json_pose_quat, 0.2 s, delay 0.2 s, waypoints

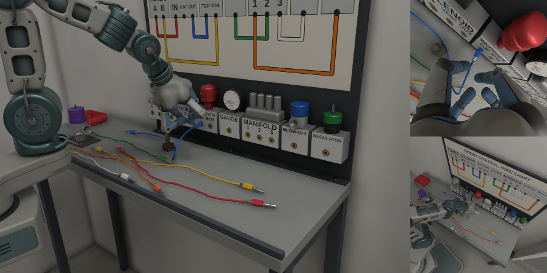R 603 -10 118, 51 4 -86, 9 -100 1, 37, tips 0 -36 159, 0 0 151, 0 20 124, -21 0 124. Base. Camera 60 -771 431, 57 74 -36, 78 -63 -5
{"arm": {"position": [0.603, -0.010, 0.118], "rotation": [0.009, -0.963, -0.047, -0.267], "gripper": 0.037, "thumb": [0.000, -0.036, 0.159], "index": [0.000, 0.000, 0.151], "middle": [0.000, 0.020, 0.124], "ring": [-0.021, 0.000, 0.124]}, "base": [0.000, 0.000, 0.000]}

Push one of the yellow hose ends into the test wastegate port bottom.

{"arm": {"position": [0.583, -0.059, 0.127], "rotation": [0.009, -0.956, 0.102, -0.275], "gripper": 0.035, "thumb": [0.000, -0.033, 0.158], "index": [0.001, 0.000, 0.151], "middle": [0.000, 0.021, 0.125], "ring": [-0.020, 0.000, 0.124]}}
